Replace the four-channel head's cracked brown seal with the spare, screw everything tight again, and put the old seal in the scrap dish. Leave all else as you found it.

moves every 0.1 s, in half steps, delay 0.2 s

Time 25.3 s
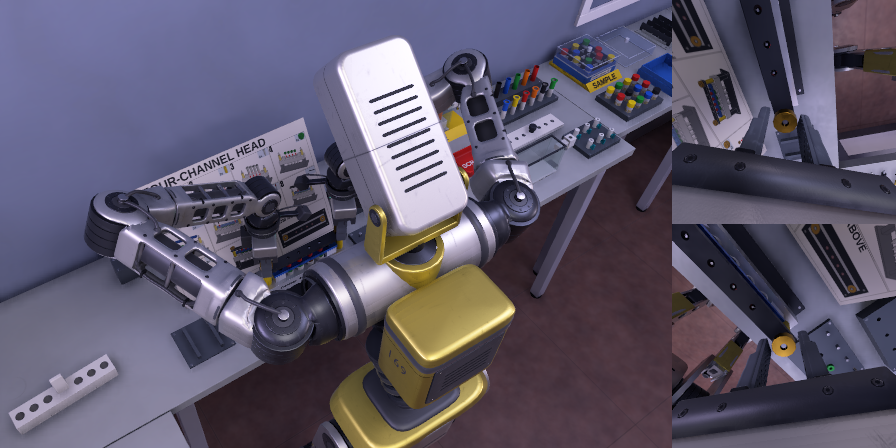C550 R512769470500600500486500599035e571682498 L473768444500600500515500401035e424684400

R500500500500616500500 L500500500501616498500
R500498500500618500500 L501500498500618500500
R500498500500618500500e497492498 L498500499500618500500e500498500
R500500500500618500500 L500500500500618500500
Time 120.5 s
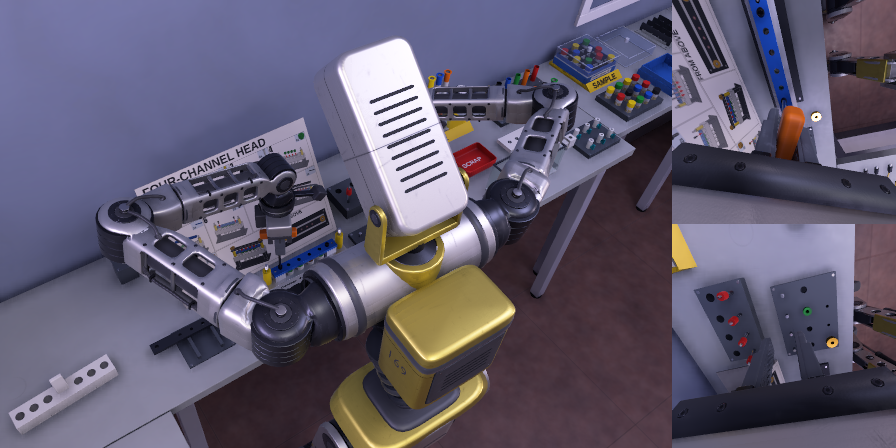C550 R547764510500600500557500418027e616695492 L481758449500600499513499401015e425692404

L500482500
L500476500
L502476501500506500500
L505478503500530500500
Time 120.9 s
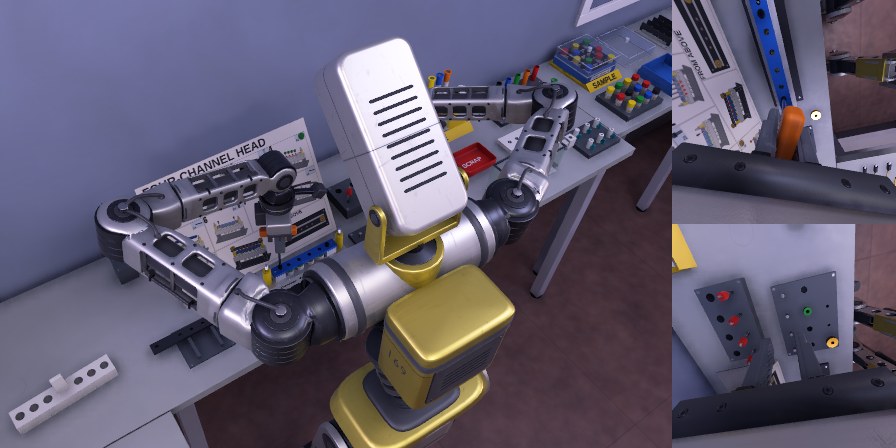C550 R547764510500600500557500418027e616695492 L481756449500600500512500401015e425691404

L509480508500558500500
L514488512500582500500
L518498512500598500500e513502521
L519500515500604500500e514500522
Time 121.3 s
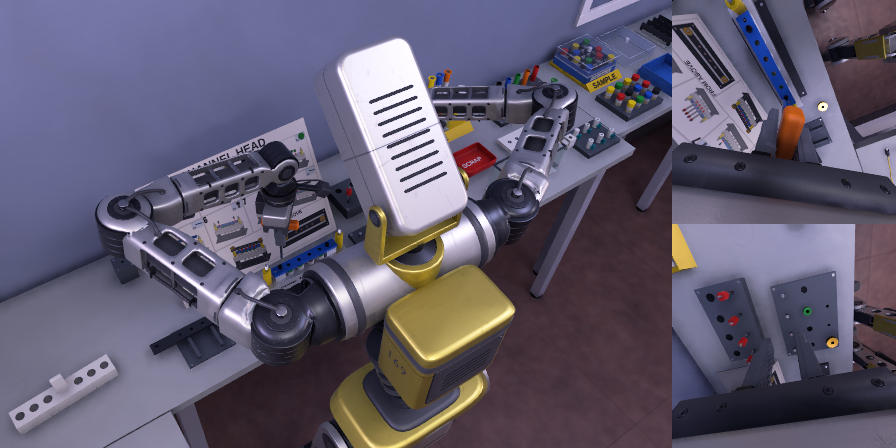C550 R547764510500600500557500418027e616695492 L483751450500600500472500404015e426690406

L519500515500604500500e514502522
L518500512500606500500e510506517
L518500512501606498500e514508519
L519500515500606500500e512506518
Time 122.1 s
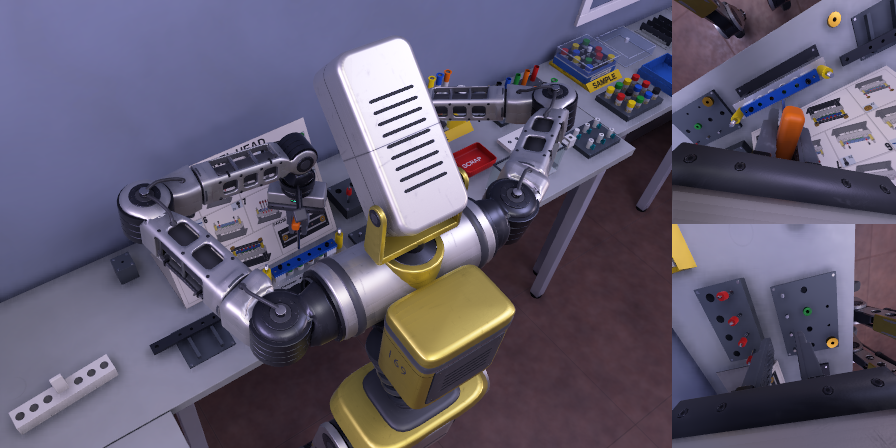C550 R547764510500600500557500418027e616695492 L491751456500600500405500531015e432691414

L518500512500606500500
L519500515500606500500e515502517
L519500515500604500500e517502518
L520500513500604500500e514500514
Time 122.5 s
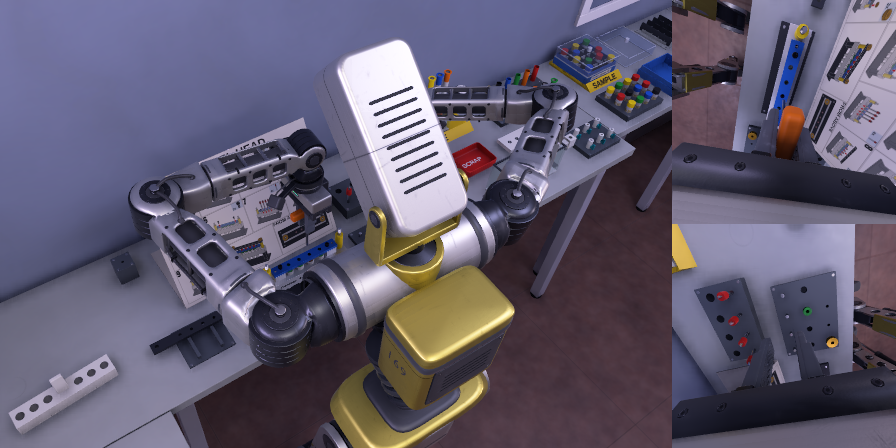C550 R547764510500600500557500418027e616696492 L494751459500600500448500585015e435693417

L518500512501606498500
L517498514500606500500
L517498514502606501500
L520500513500606500500e518504517
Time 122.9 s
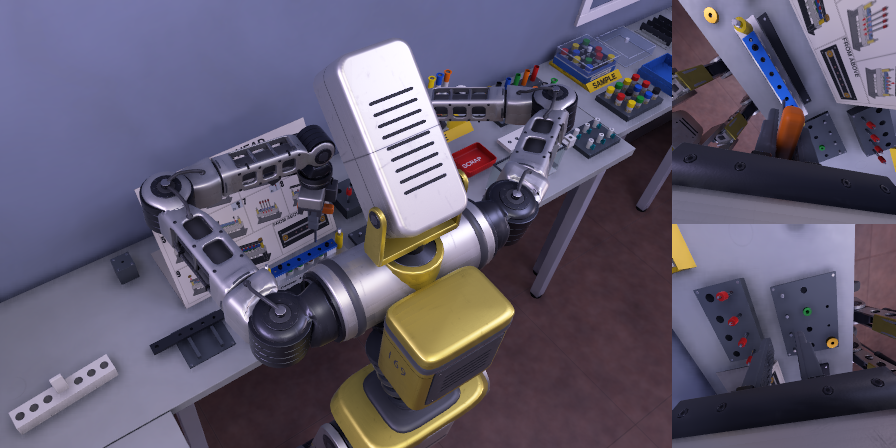C550 R547764510500600500557500418027e616696492 L499751462500600500525500597015e439694421

L519500515500606500500e515498513
L517500514501602498500e517502514
L517502511500594500500e515508513
L512510508500566500500e512508511
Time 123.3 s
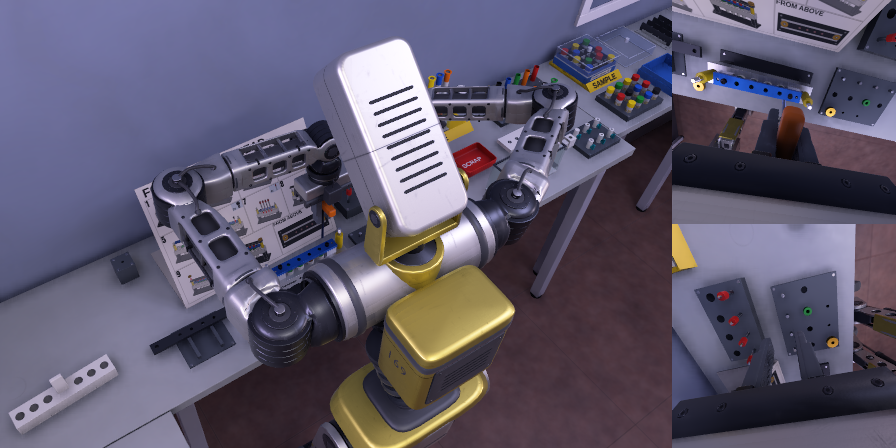C550 R547764510500600500557500418027e616695492 L503752465500600500587500549015e443694424

Re503502499 L505522503500536500500e505510503
L502524501501516498500
L500520500
L500510500
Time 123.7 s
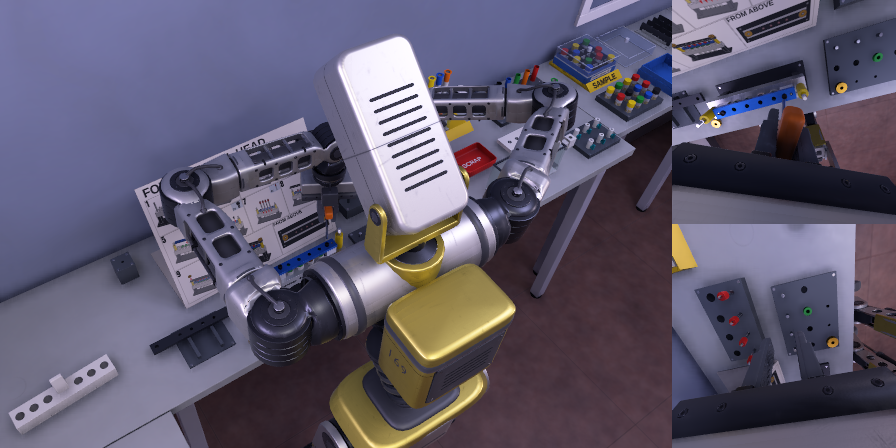C550 R547764510500600500557500418027e616695492 L505755466500600500600500508015e445697426

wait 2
L500500500
hold
L500506500
L499512502
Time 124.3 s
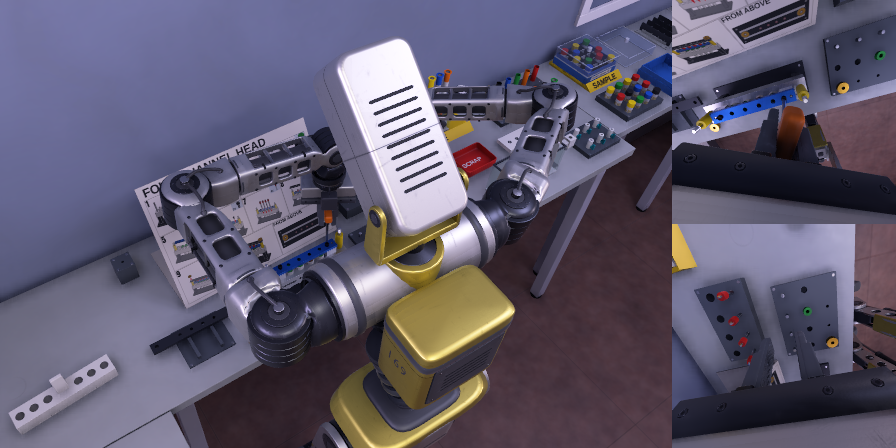C550 R547764510500600500557500418027e616695492 L505757466500600500600500508015e445698426

L499514502
L500512500
hold
hold
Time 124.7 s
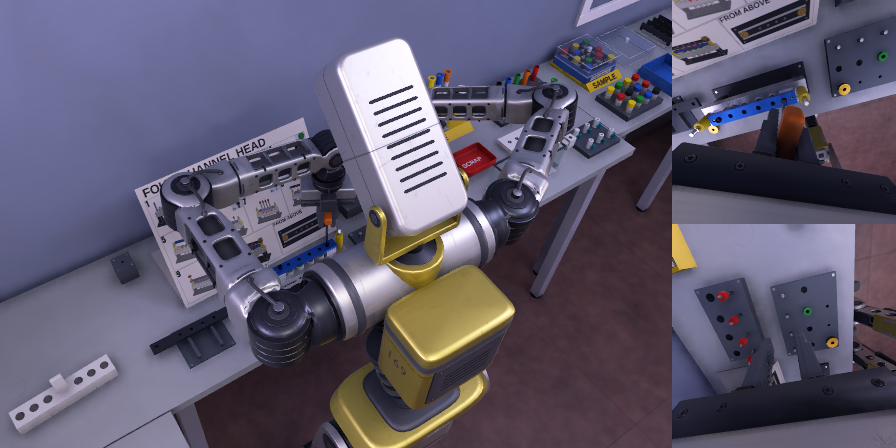C550 R547764510500600500557500418027e616695492 L505758466500600500600500508015e445699426

L500502500
L500496500
L501494498
L501496496
L499506497
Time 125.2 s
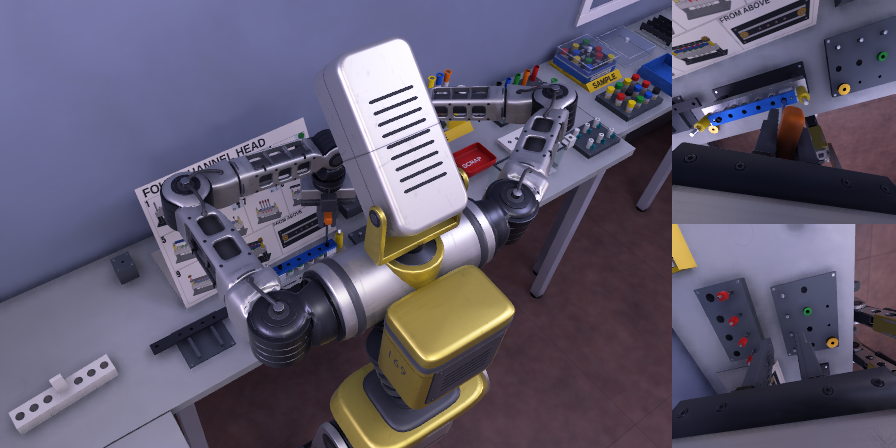C550 R547764510500600500557500418027e616695492 L505758466500600500600500508015e445699426

L500512500
L502510501
L500504500499500502500
hold
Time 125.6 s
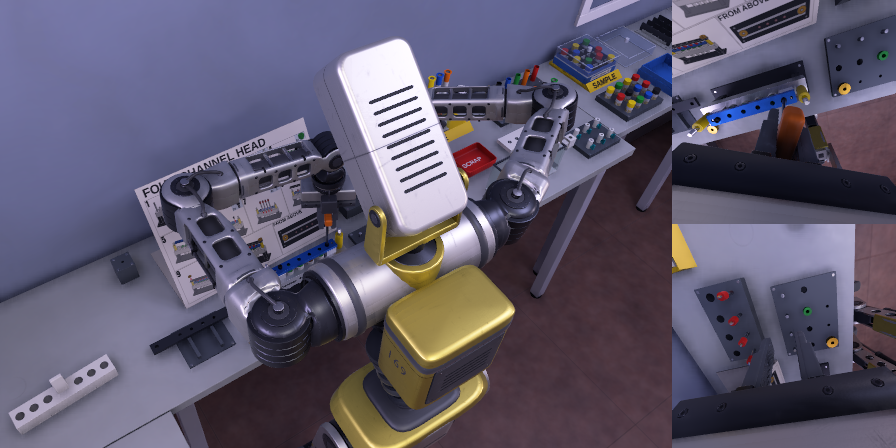C550 R547764510500600500557500418027e616695492 L505759466501600500600499508015e445699426

hold
L497502501500450500500
L497502501500400500500
L497502498500384500500e498498499
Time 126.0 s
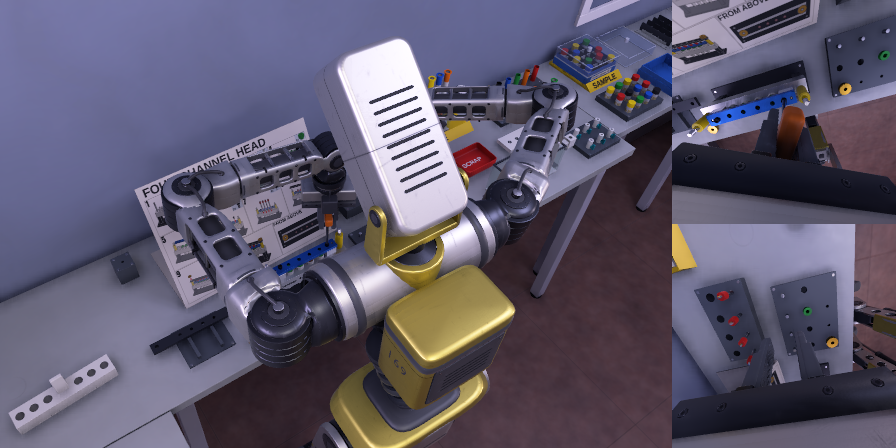C550 R547764510500600500557500418027e616695492 L505759466500600500597500523015e445700426

L497502498500382500500
L497502498499382502500
L499502497499384502500
L499502497499382502500e498500499
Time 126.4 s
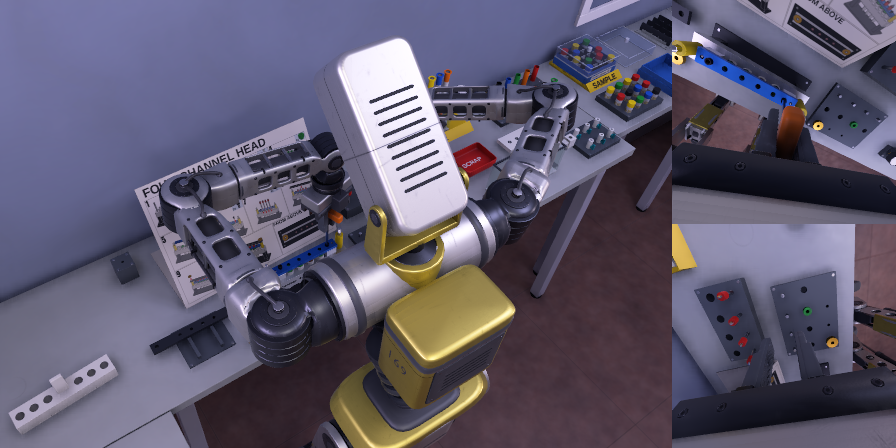C550 R547764510500600500557500418027e616695492 L505759466501600500553499585015e444700426

L499502497500382500500
L499502497500382500500e498500499
L501502498499382502500
L501502498497382501500
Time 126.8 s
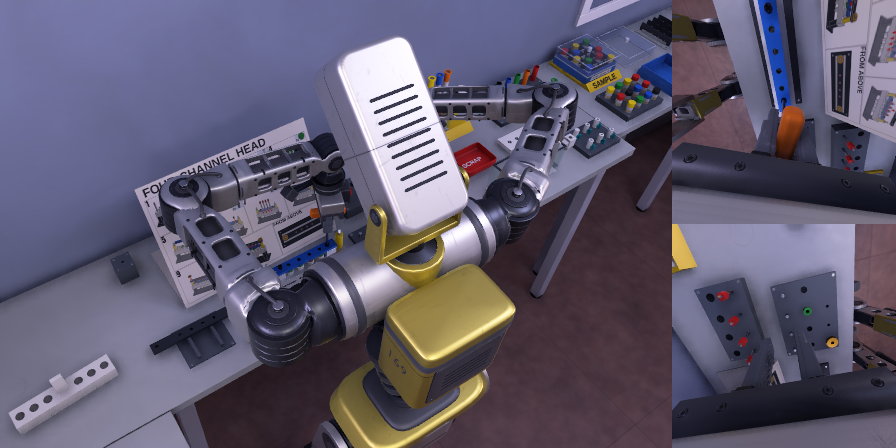C550 R547764510500600500557500418027e616695492 L505759465500600501468500595015e444700425

L501502498500384500500e500500500
L501502498500384500500
L503502499500382500500
L503502499499382502500e503502502
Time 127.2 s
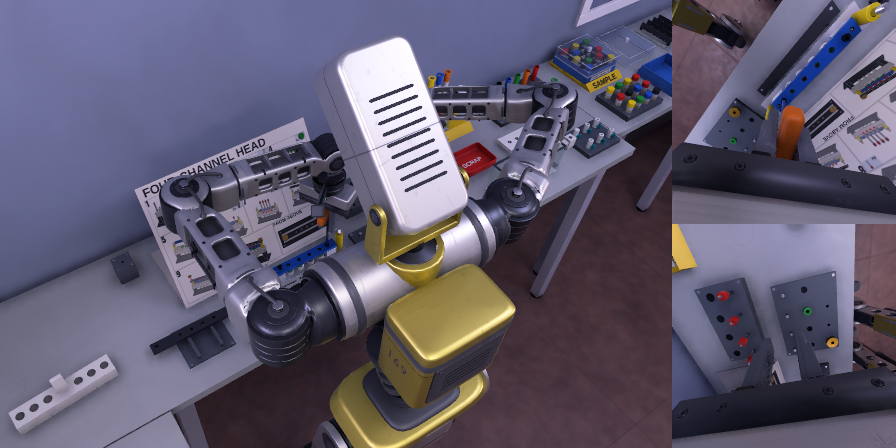C550 R547764510500600500557500418027e616695492 L505759465500600500403500524015e444700426

Re500506500 L502502501500382500500
L502502501500382500500e502502501
L501502503498382499500
L501502503498382499500e503500502
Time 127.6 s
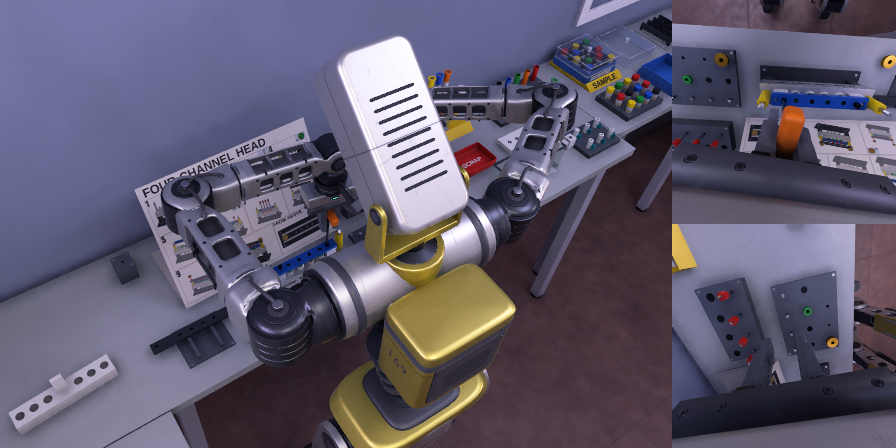C550 R547764510500600500557500418027e615695492 L506759465500600500414500448015e445701426

L501502503500382500500
L501502503500384500500
L501500503500392500500e500502500
L501494503500432500500
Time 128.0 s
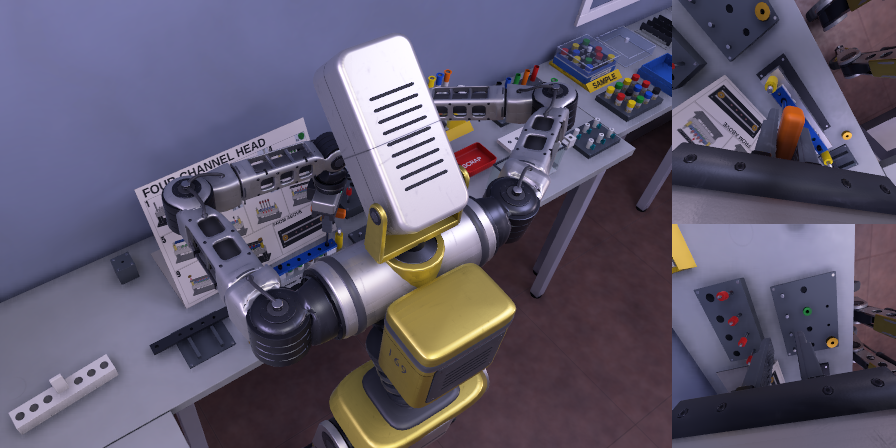C550 R547764510500600500557500418027e616695492 L506759466500600500487500401015e445701426

L500488500500484500500
L500488500502546501500
L501496498502594501500
L501498498500612500500
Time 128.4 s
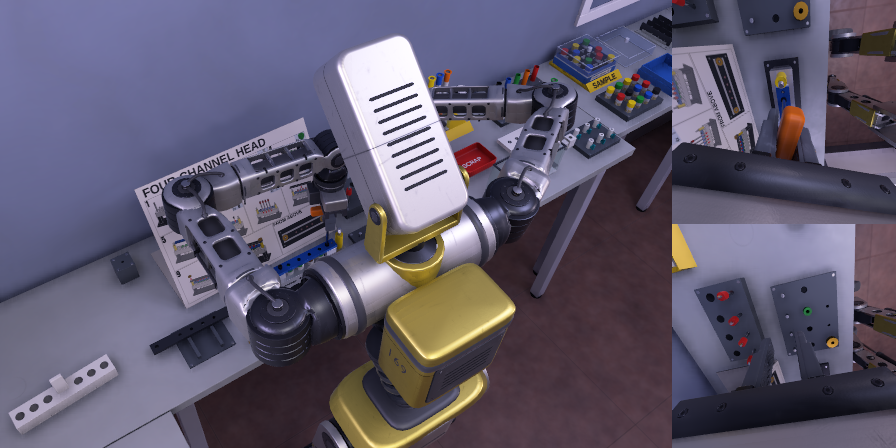C550 R547764510500600500557500418027e616695492 L506758466500600500521500402015e445701426

L499500497498614499500e497492501
Re500504500 L498500496500616500500
L499498497500616500500
L498498499500616500500
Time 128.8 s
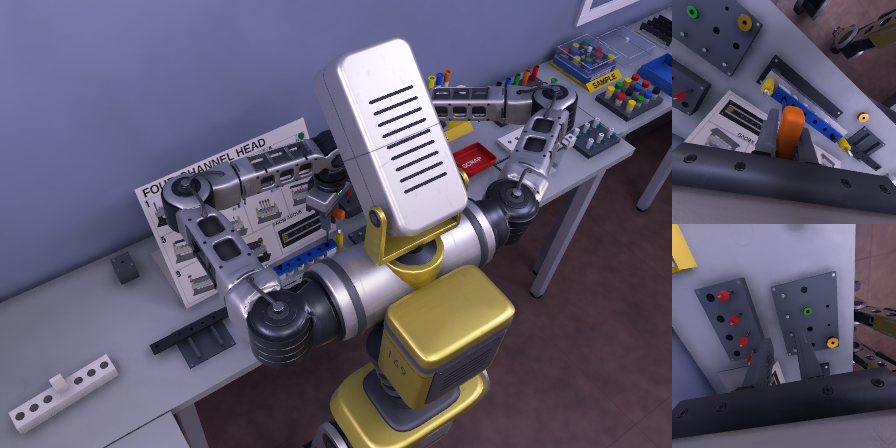C550 R547764510500600500557500418027e616696492 L506758465500600500441500419015e445700426

L497502498500616500500
L497500501500616500500
L498500499500616500500
L498500499500616500500
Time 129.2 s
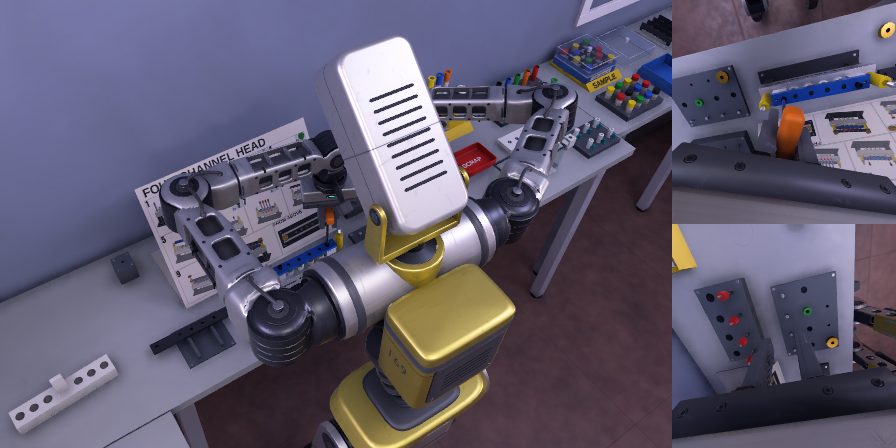C550 R547764510500600500557500418027e616695492 L505757465500600500400500506015e445700426

L497500501500616500500
L497500501500618500500e499492502
L498500503500618500500
L498500503500616500500
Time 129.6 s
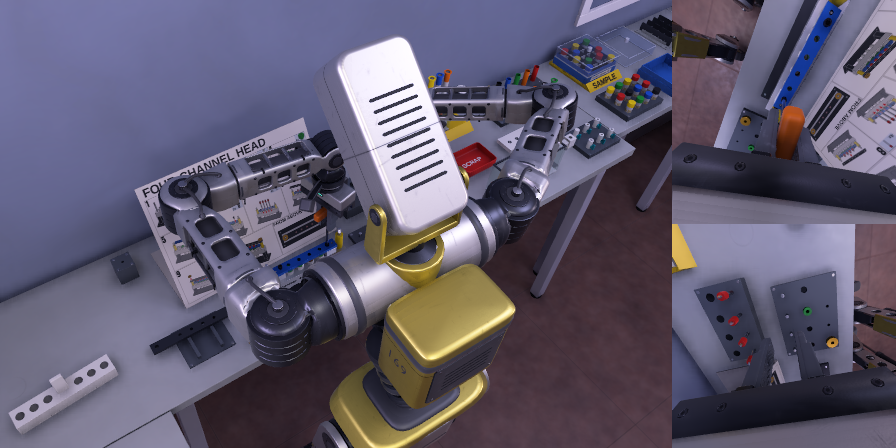C550 R547764510500600500557500418027e616695492 L505757465500600500433500574015e444700425

L499498502500616500500
L501500503502616501500e502496501
L501500503502616501500
L501500503500616500500
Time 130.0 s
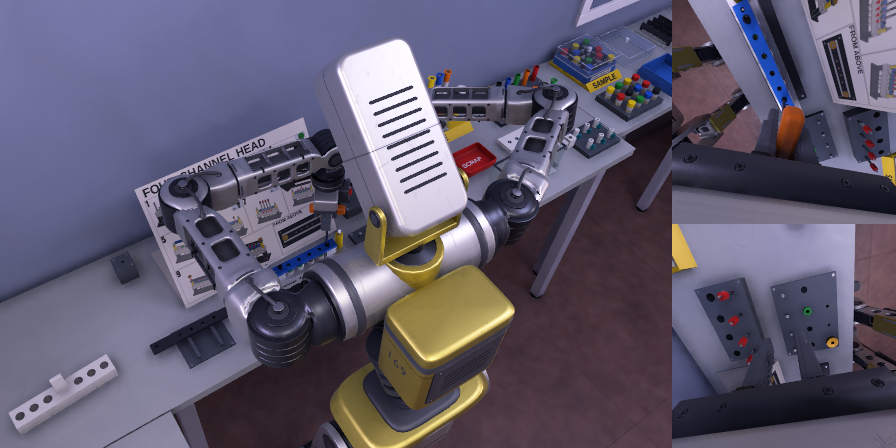C550 R547764510500600500557500418027e616696492 L504757465500600500526500597015e444700426

L501500503500616500500
L502500504500616500500e501494503
L503500502500618500500
L502498501500618500500
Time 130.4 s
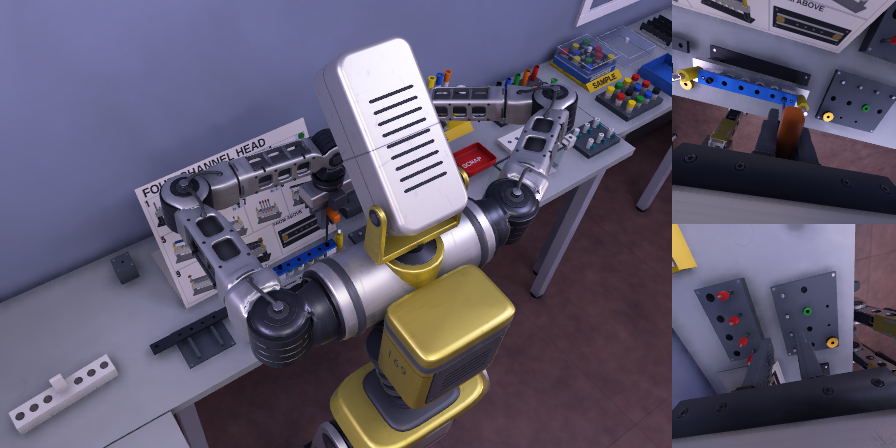C550 R547764510500600500557500418027e616696492 L505758466500600500586500551015e445700426

L503500499500608500500
L501508498500566500500
L500512500500524500500
L500508500
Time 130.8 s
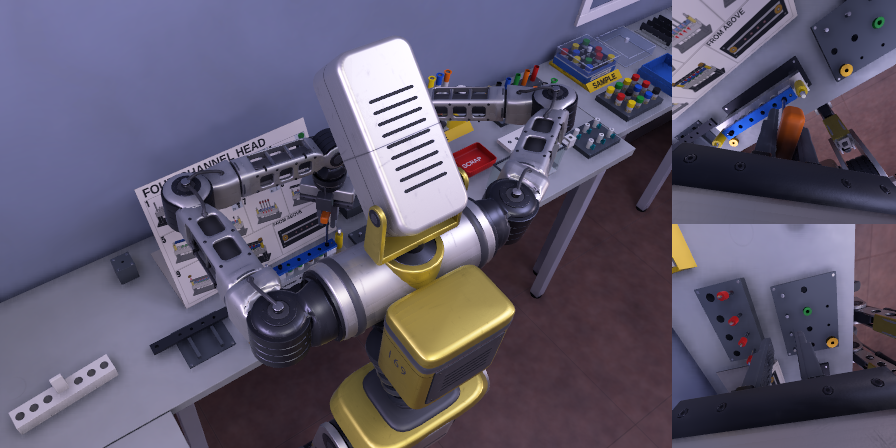C550 R547764510500600500557500418027e616696492 L505758466500600500596500473015e445700426

hold
hold
L497502501500450500500e500498500
L497502501500402500500
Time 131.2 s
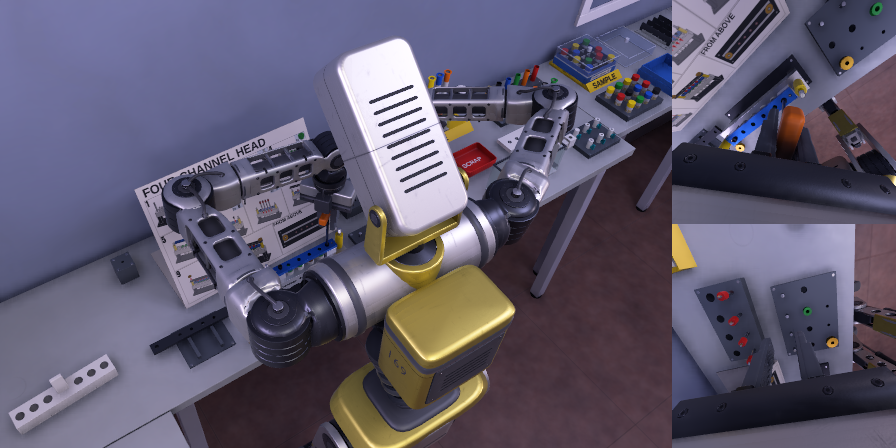C550 R547764510500600500557500418027e616696492 L505759466500600500595500468015e445701426

L496502499500386500500
L497502498500384500500e498498499
L497502498500382500500
L497502498499384502500
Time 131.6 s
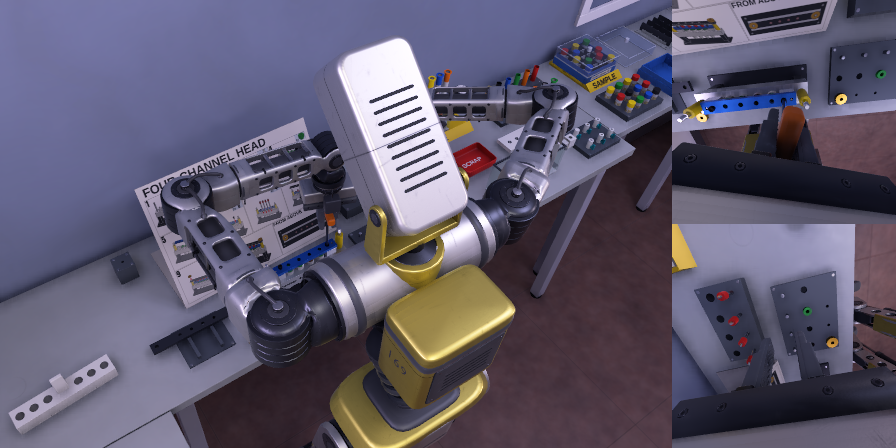C550 R547764510500600500557500418027e616696492 L505759466501600500589499547015e445701426

L498502499499384502500
L499502497499384502500e500502500
L499502497499384502500
L499502497500382500500
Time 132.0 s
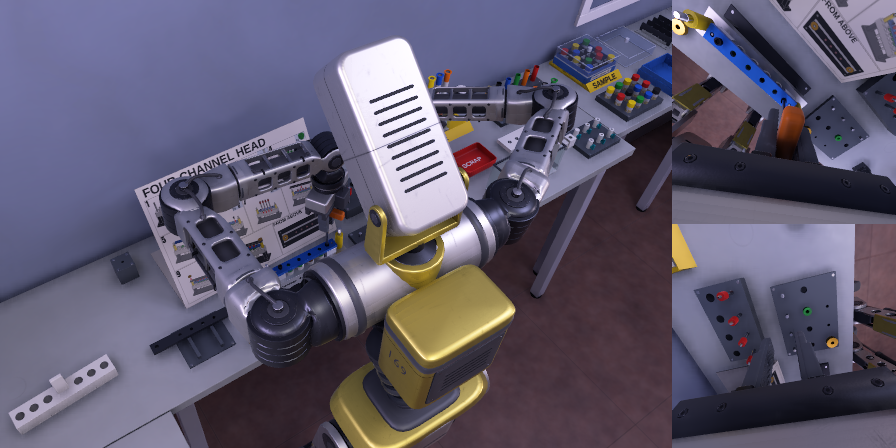C550 R547764510500600500557500418027e616696492 L505759466500600500531500595015e444701426

L499502497500382500500e500500500
L501502498500384500500
L501502498499384502500
L503502499499384502500
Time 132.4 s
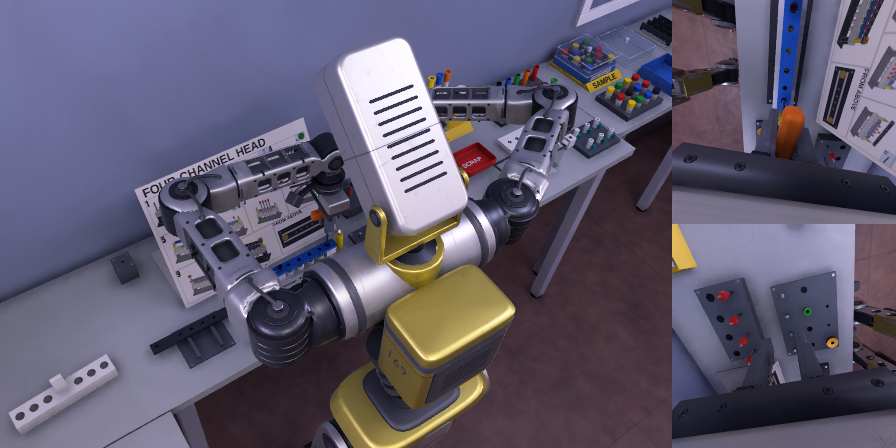C550 R547764510500600500557500418027e616696492 L505759465500600500437500577015e444701425

L503502499500384500500e500502500
L503502499500384500500
L502502501500384500500
L502502501500382500500e502502501
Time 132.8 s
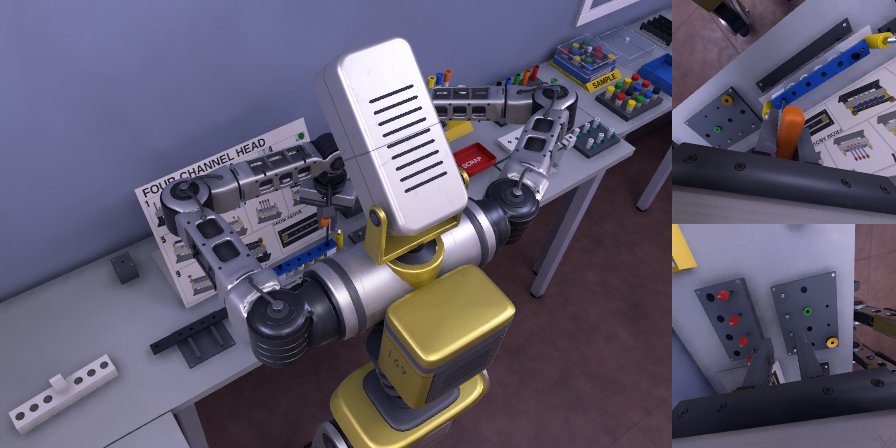C550 R547764510500600500557500418027e616696492 L505759465500600500401500511015e445702426

L502502501500382500500
L501502503500384500500
L501502503500384500500e502504501
L501502503500384500500
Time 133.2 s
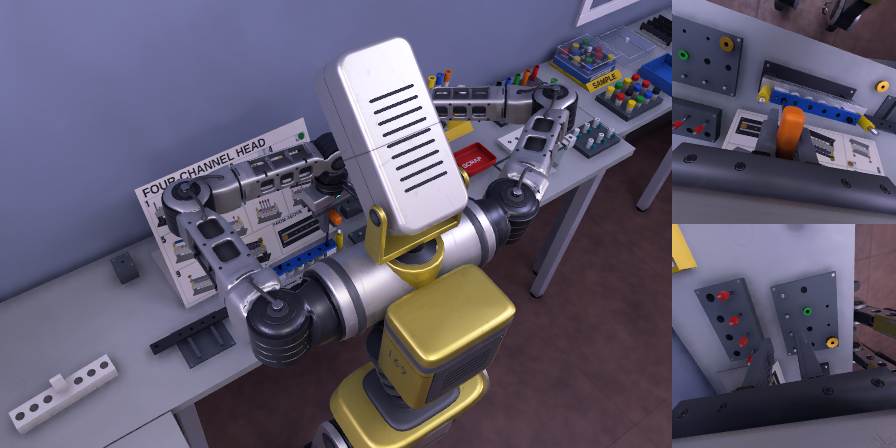C550 R547764510500600500557500418027e616696492 L506759465500600500429500430015e445703426

L501502503500384500500
L501500503500390500500e500502500
L499494502500432500500
L499488502500484500500
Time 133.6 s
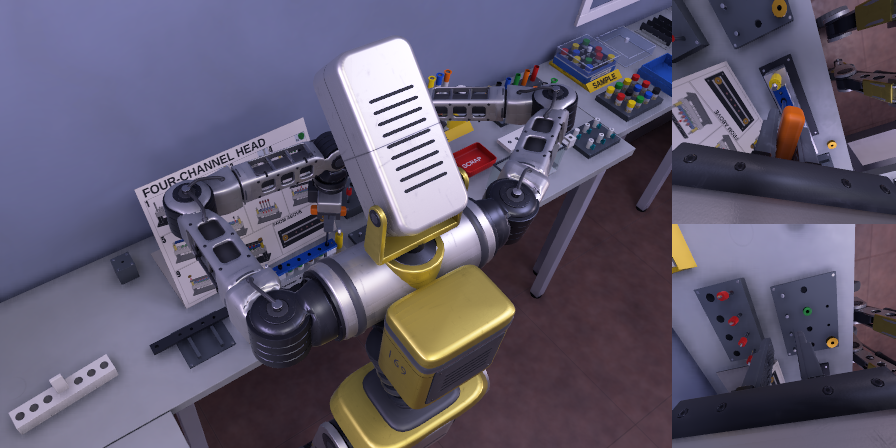C550 R547764510500600500557500418027e616696492 L506759466500600500508500400015e446704426

L500488500500546500500
L501496498500594500500
L502500497500612500500
L501500496500616500500e498494499
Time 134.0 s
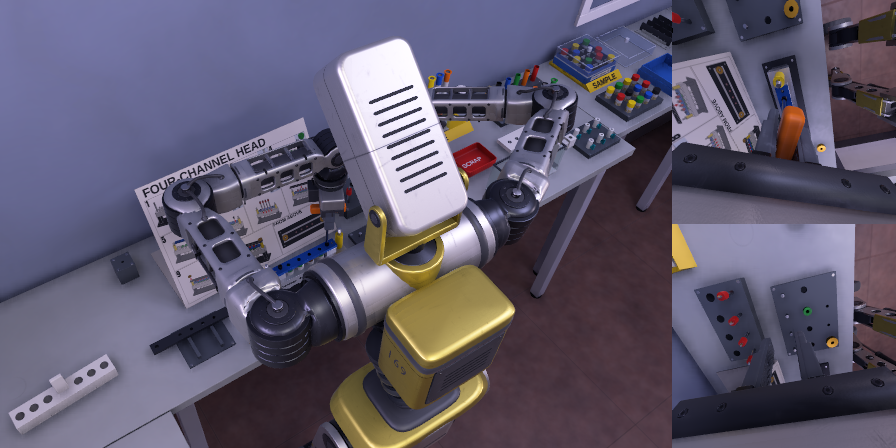C550 R547764510500600500557500418027e616696492 L506757466500600500492500400015e445703426

L499500497500616500500
L498500499500616500500
L497500498500616500500
L497500498500616500500e497494498
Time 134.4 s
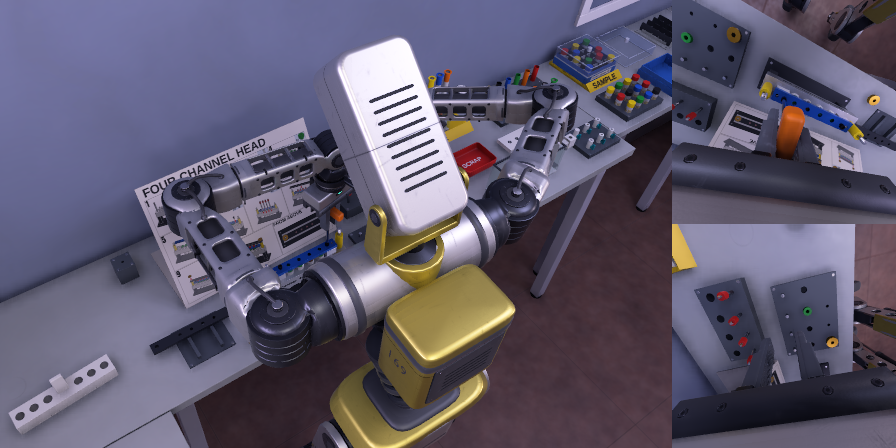C550 R547764510500600500557500418027e616696492 L506757465500600500425500434015e445702426

L498500499500616500500
L497500501500616500500
L497500501500616500500
L497500501500616500500e498494499
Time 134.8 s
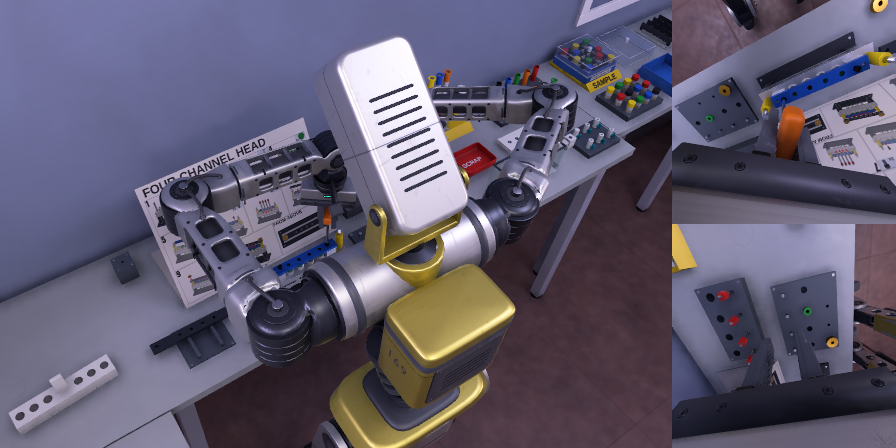C550 R547764510500600500557500418027e616695492 L505757465500600500404500527015e444702426

L497498501500618500500
L498498503500618500500
L498500503500616500500
L499500502500616500500
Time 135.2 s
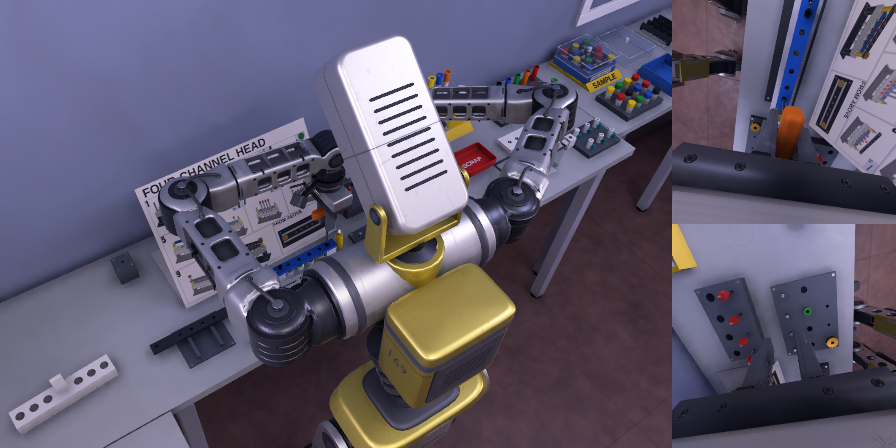C550 R547764510500600500557500418027e616695492 L505757465500600500461500592015e444701425

L501500503502616501500e501490503
Re500500500 L501500503502616501500
L501498503500616500500
L501498503500616500500
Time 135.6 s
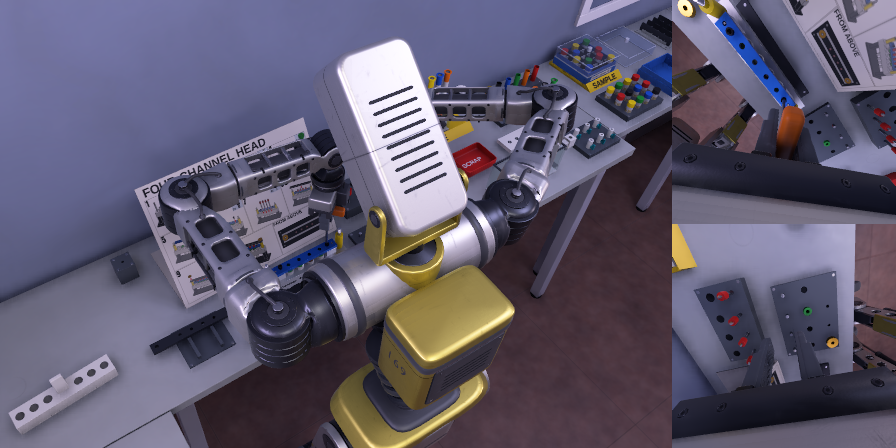C550 R547764510500600500557500418027e616696492 L504758466500600500536500593015e444700426

L502502501500616500500
L503500502500618500500
L503500502500618500500
L503502499500608500500
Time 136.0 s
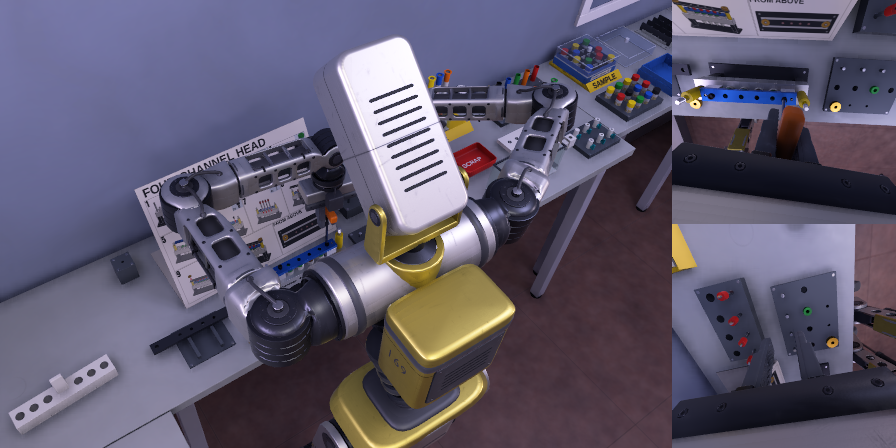C550 R547764510500600500557500418027e616695492 L505757466500600500595500531015e445700426

L501508498500566500500
L500512500500524500500
L500508500
hold
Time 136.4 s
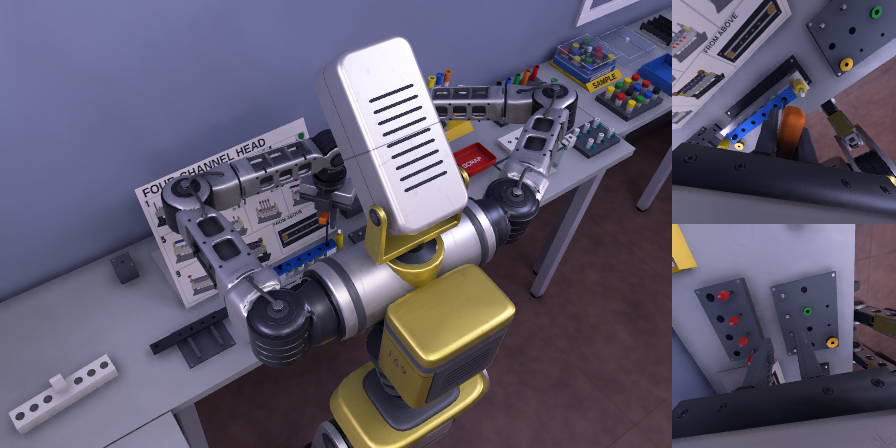C550 R547764510500600500557500418027e616695492 L505759466500600500595500468015e445701426

hold
L497502501500450500500
L497502501500402500500e497498498
L497502501500384500500
L497502498499382502500
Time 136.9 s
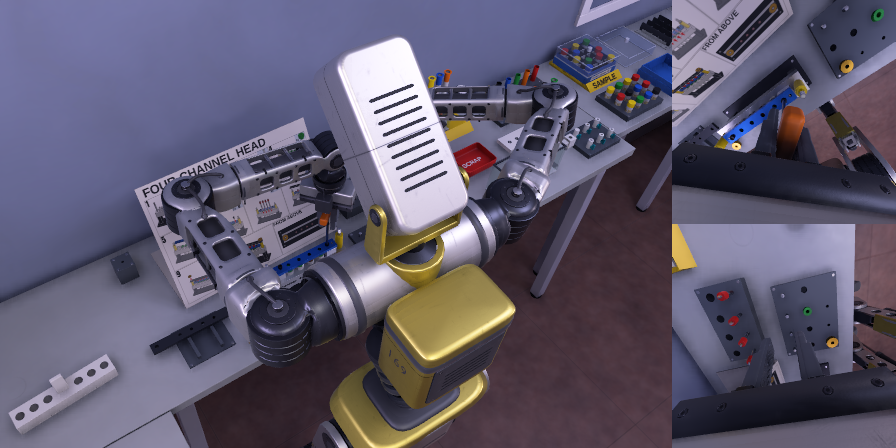C550 R547764510500600500557500418027e616695492 L505759466500600500599500483015e445702426

L497502498499384502500
L497502498500384500500e498498499
L498502496500384500500
L499502497499384502500
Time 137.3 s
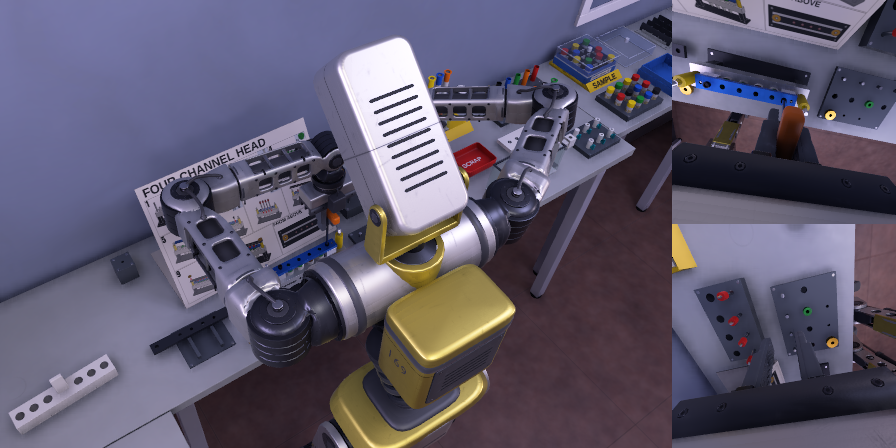C550 R547764510500600500557500418027e616695492 L505759466500600500568500573015e444702426

L499502497499384502500
L499502497499384502500e500502500
L499502497500382500500
L501502498500382500500
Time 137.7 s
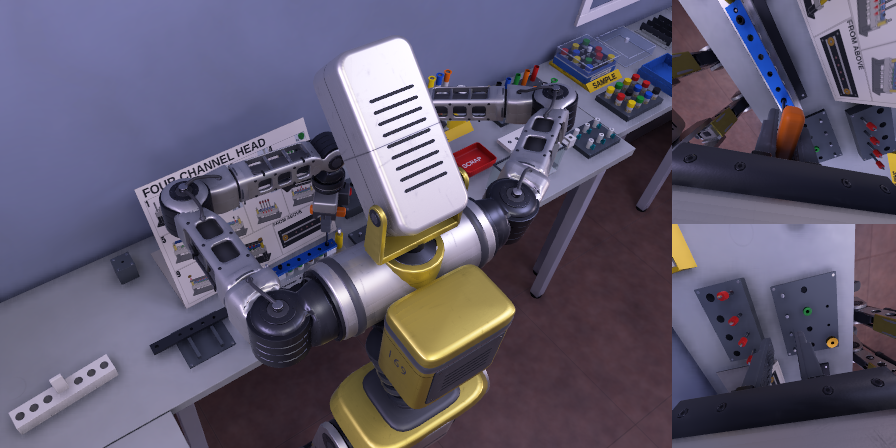C550 R547764510500600500557500418027e616695492 L505759465500600500487500599015e444702425

L501502498500384500500e502502501
L503502499500384500500
L503502499500384500500
L503502499500384500500
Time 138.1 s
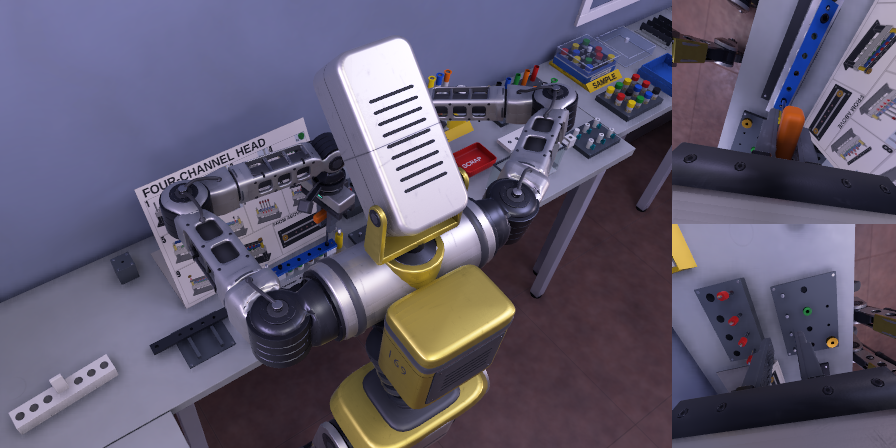C550 R547764510500600500557500418027e616695492 L505759465500600500421500562015e444703425

L502502501500384500500e503502502
L502502501498384499500
L502502501500382500500
L503502502500382500500
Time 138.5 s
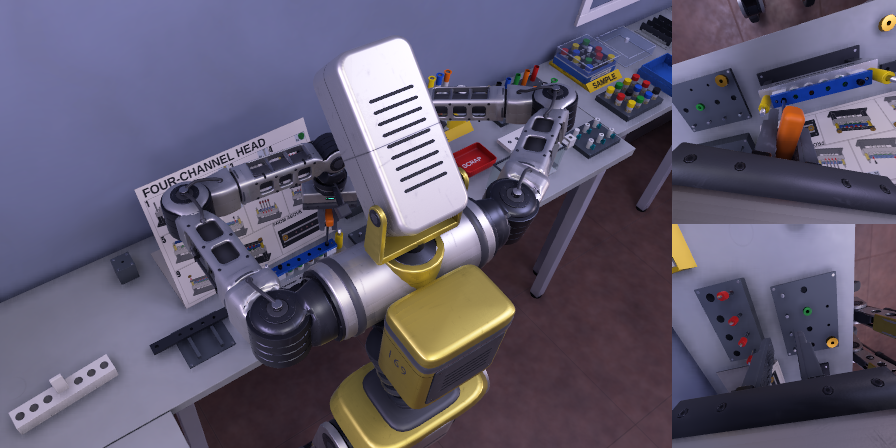C550 R547764510500600500557500418027e616695492 L505759465500600500402500478015e445704426

L501502503500384500500e503502502
L501502503500384500500
L501502503500384500500
L499500504500392500500
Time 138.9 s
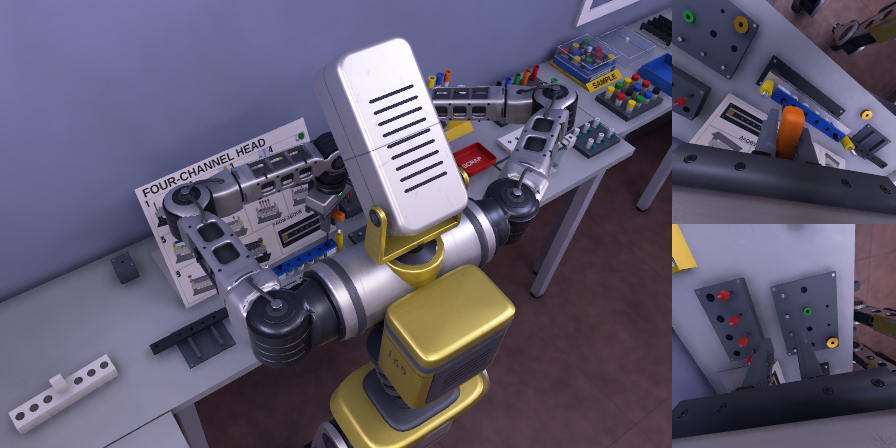C550 R547764510500600500557500418027e616695492 L506759465500600500455500411015e445705426

L499494502500432500500
L500488500500484500500
L500488500502546501500
L501496498500594500500e499484502
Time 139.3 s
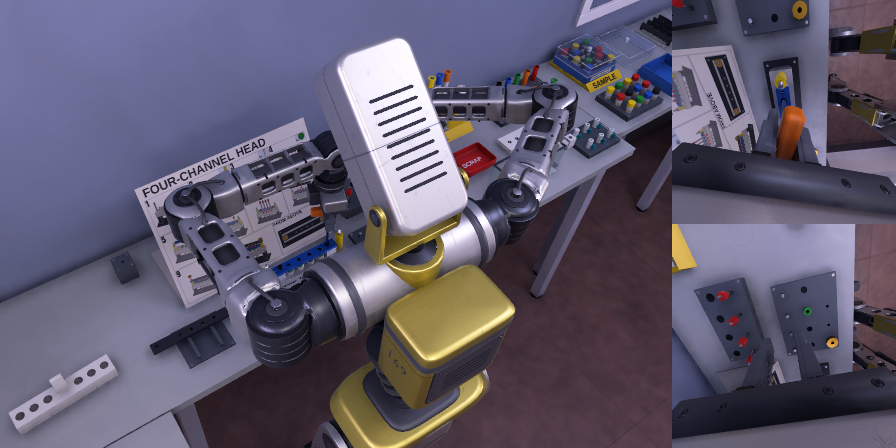C550 R547764510500600500557500418027e616695492 L506758466500600500526500404015e446707426

L501500498500612500500
L499500497500616500500
L499498497500616500500
L499500497498616499500
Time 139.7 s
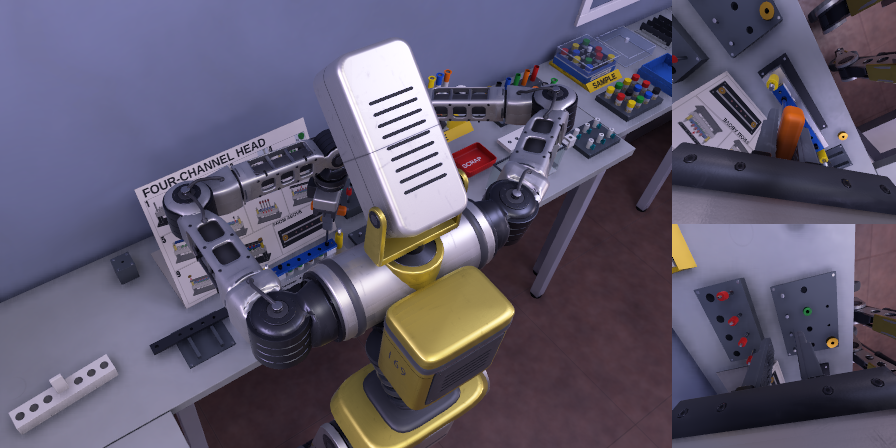C550 R547764510500600500557500418027e616696492 L506757466500600500460500408015e445704426

L497500498498616499500e497492498
L497500498500616500500
L498500499500616500500
L498500499500616500500
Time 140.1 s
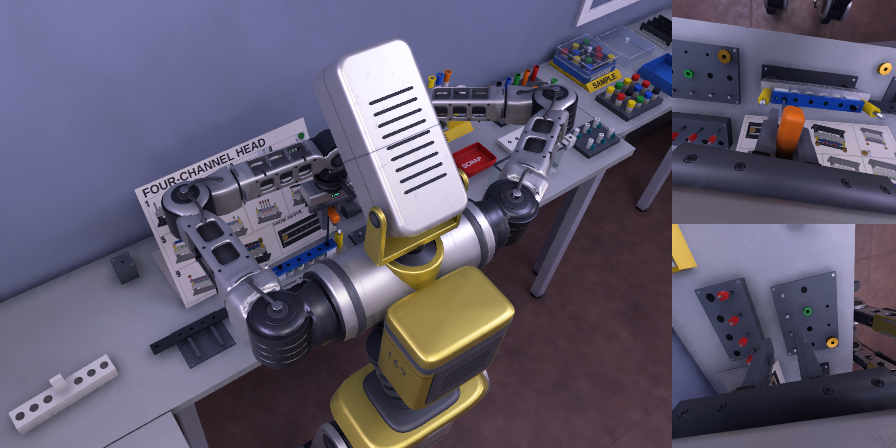C550 R547764510500600500557500418027e616696492 L506757465500600500407500463015e445704426

L497500501500616500500e498494499
L497500501500616500500
L497500501500616500500
L498500503500618500500
